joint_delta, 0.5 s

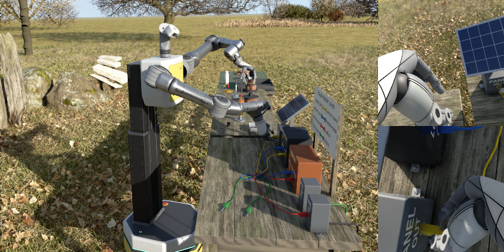R joints 67 5 -67 56 -137 65 -11, 684 198 69, 44 69 -58, 15 -69 -71, 17, tips 15 28 134, 16 74 136, 7 47 80, -11 43 71. L joints 79 101 -65 130 -106 72 -88, 498 340 372, 13 -21 -97, -85 -53 0, 17, tips 15 -27 134, 16 -74 135, 7 -47 80, -11 -44 71. Torso joints 787. Base. Camera 970 -2014 812, -34 89 -29, 94 35 -2

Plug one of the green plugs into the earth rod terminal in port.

R507646482732544590509499t500500500i500500500m500500499r500500500 L500500500500500500500499t500500500i500500499m500500500r500500500 B500500500
